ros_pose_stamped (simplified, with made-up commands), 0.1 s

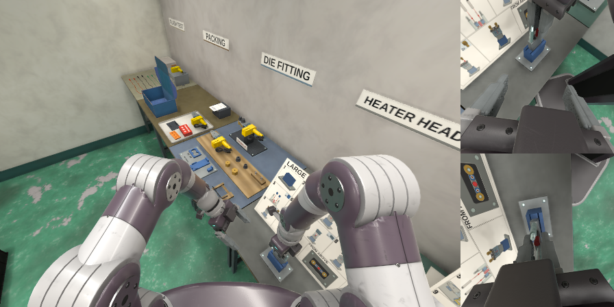R 268 -171 120, -2 -2 -100, -57 82 0, 16. L 317 -32 151, -29 -63 -72, -91 42 0, 94. Base. Camera 24 1 811, 73 1 -69, 1 -100 0
right_pose: {position: {x: 0.2677, y: -0.1711, z: 0.1200}, orientation: {x: 0.301, y: -0.953, z: 0.006, w: 0.012}}
right_gripper: {position: 0.0162}
left_pose: {position: {x: 0.3169, y: -0.0316, z: 0.1510}, orientation: {x: 0.501, y: -0.780, z: 0.202, w: 0.315}}
left_gripper: {position: 0.0940}
base: {forward: 0.0000, left: 0.0000, turn_left: 0.000}

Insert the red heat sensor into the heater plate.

right_pose: {position: {x: 0.2676, y: -0.1714, z: 0.1238}, orientation: {x: 0.302, y: -0.953, z: 0.006, w: 0.012}}
right_gripper: {position: 0.0232}
left_pose: {position: {x: 0.3170, y: -0.0316, z: 0.1510}, orientation: {x: 0.501, y: -0.780, z: 0.202, w: 0.315}}
base: {forward: 0.0000, left: 0.0002, turn_left: 0.000}
